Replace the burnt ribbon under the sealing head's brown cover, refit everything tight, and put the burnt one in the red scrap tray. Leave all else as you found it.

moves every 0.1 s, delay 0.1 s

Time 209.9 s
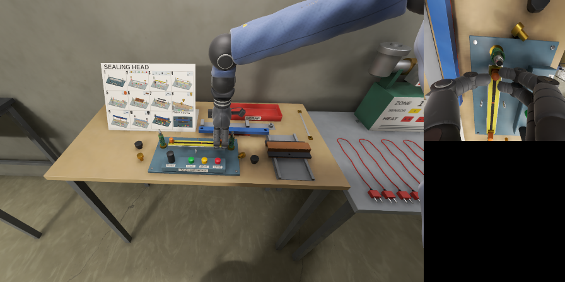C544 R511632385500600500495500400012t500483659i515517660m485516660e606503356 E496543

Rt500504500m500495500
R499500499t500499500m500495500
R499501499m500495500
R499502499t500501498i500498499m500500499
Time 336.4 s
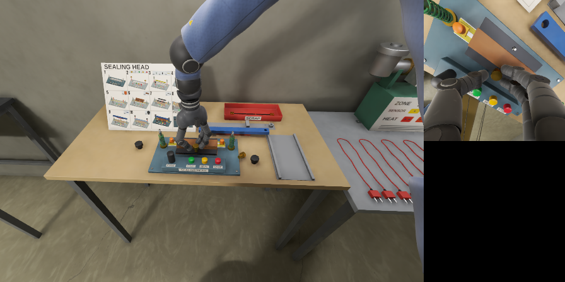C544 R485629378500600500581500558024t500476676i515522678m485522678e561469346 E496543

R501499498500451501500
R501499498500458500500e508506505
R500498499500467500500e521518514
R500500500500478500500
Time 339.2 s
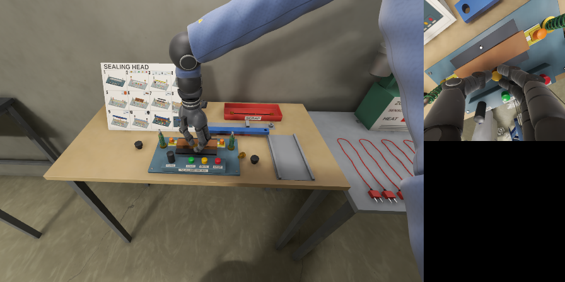C544 R485629379500600500575500434011t500484676i515515677m485519678e579491358 E496543

R497498498500551500500
R497498498500551500500e506516506
R497498498500550500500
R496498498500549500500
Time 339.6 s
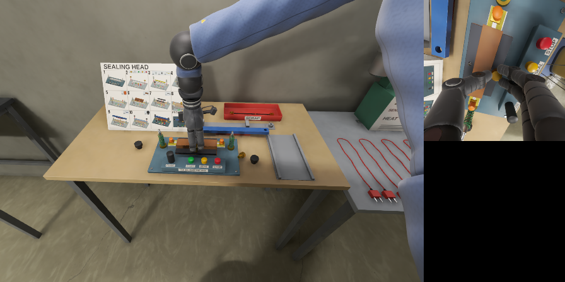C544 R485629379500600500510500401011t500484676i515515677m485519678e582496360 E496543

R496498498500549500500e506515506
R496498498500548500500e502504502
R496498499500546500500e501502501
R496497499500546500500e504509503
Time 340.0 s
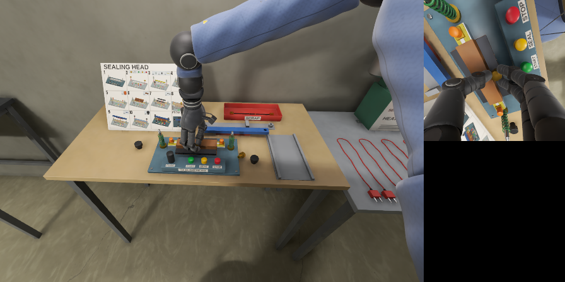C544 R486629378501600500444500417011t500484676i515514677m485519678e584501362 E496543

R496498499500548501500e506513504
R496498500500548501500e506513504
R496497500500544500500e504512504
R496497500500539500500e504511503
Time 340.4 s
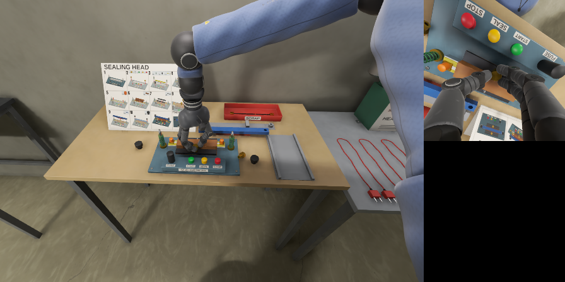C544 R486629378500600499404500471010t500483676i515513677m485518677e586504363 E496543

R496497500501535500500m500485495e504510503
R496497500501532501500e504509502
R496498501500531501500e501501500
R497498501500528500500e500497499
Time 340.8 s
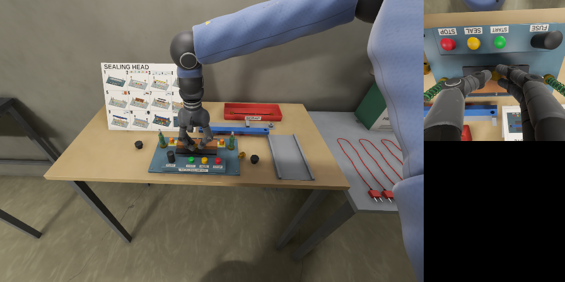C544 R486629377500600500402500520010t500483676i515512677m485518678e587508364 E496543

R499499499500496500500e502504501
Rt500521490i500489495
hold
hold
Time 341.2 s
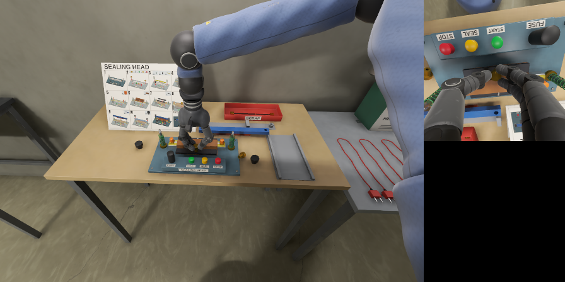C544 R486629377500600499403501523010t500483676i515513677m485518678e587508364 E496543

hold
Rt500516493i500490496m500487496
Rt500506498i500496499m500495499
Rt500499500i500501500m500501500
Rt500498500i500502500m500502500
Rt500497500i500503500m500503500
Rt500497500i500504500m500504500
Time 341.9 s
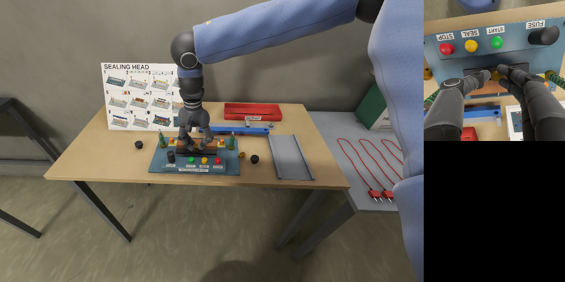C544 R486629377500600499403500523015t500481676i515514678m485521678e588508364 E496543

Rt500488500i500516500m500511500
Rt500488500i500520500m500515500
R499498499i500515500m500515499
Ri500505500m500511499
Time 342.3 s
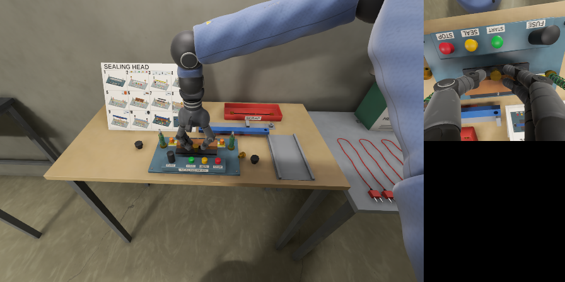C544 R486629377500600499403500523039t500469676i515530678m485532678e588508364 E496543

Rm500501500
Rm500495500
R499497499
R499492499500498500500m500496500
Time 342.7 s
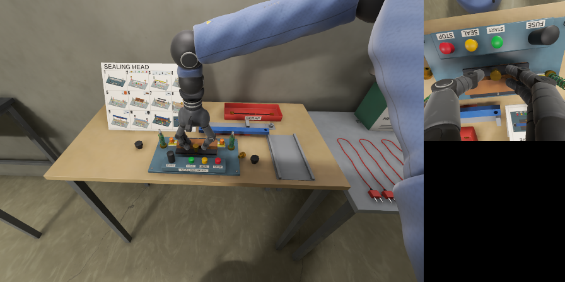C544 R486629377500600499403500522044t500467676i515532678m485535678e588508364 E496543

R499486499500495500500
R500482499500487499500e495472490
R502479499500477498500e491461485
R506480498501467498500e496467486
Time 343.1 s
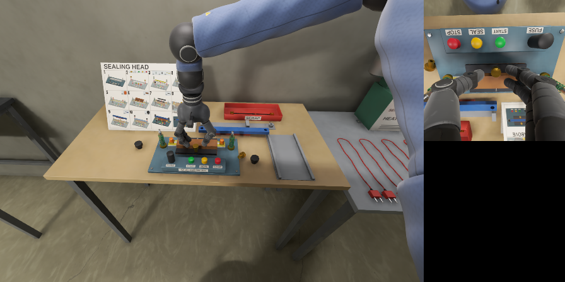C544 R486623377501600499400501509043t500467676i515532678m485532678e587502362 E496543

R511485497500460498500e504478488
R516492497500457498500e507483490
R518497497501455498500e511489492
R518499497502454498500e516498495
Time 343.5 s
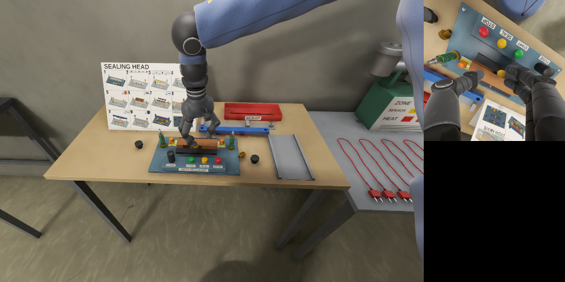C544 R492618377503600501412504453043t500467676i515532678m485532678e587490356 E496543

R519502497502454498500e517500495
R519504497502454498500e518497493
R518503497502455499500e519495492
R518503496502455499500e522496491
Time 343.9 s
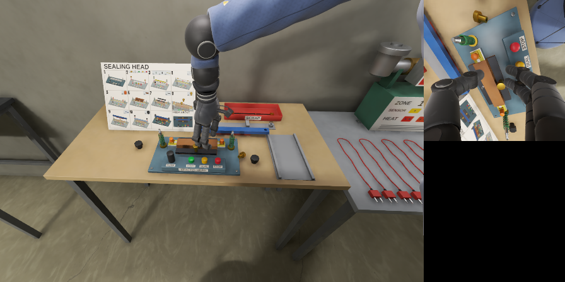C544 R500619376503600506461507408043t500467676i515532678m485532678e594488353 E496543

R518503497502454500500e526498490
R519504496502454500500e529501489
R519504497503454501500e532502488
R519504497502455501500
